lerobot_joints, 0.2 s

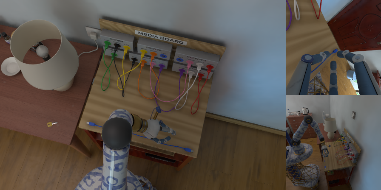R joints 1 34 4 131 101 -56 44, 399 -188 885, 1 -79 -61, -87 -31 38, 24, tips 0 -19 147, 17 10 147, -17 10 146. Torso joints 523. Base. Camera 92 -105 2248, 33 4 -94, 12 -99 0
{"j1.pos": 1.3, "j2.pos": 34.1, "j3.pos": 3.5, "j4.pos": 131.3, "j5.pos": 100.8, "j6.pos": -56.0, "j7.pos": 43.8, "grip.pos": 17, "thumb_x.pos": 0.0, "thumb_y.pos": -19.4, "thumb_z.pos": 146.6, "index_x.pos": 17.3, "index_y.pos": 9.6, "index_z.pos": 146.5, "middle_x.pos": -17.4, "middle_y.pos": 10.3, "middle_z.pos": 146.3, "t1.pos": 522.7, "forward.pos": 0.0, "left.pos": 0.0, "turn_left.pos": 0.0}

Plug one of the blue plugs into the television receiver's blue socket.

{"j1.pos": 4.6, "j2.pos": 38.9, "j3.pos": 1.0, "j4.pos": 130.6, "j5.pos": 101.1, "j6.pos": -53.6, "j7.pos": 47.7, "grip.pos": 17, "thumb_x.pos": 0.0, "thumb_y.pos": -19.4, "thumb_z.pos": 146.6, "index_x.pos": 16.6, "index_y.pos": 9.7, "index_z.pos": 146.8, "middle_x.pos": -17.4, "middle_y.pos": 10.4, "middle_z.pos": 146.2, "t1.pos": 522.6, "forward.pos": 0.1, "left.pos": 0.0, "turn_left.pos": 0.0}
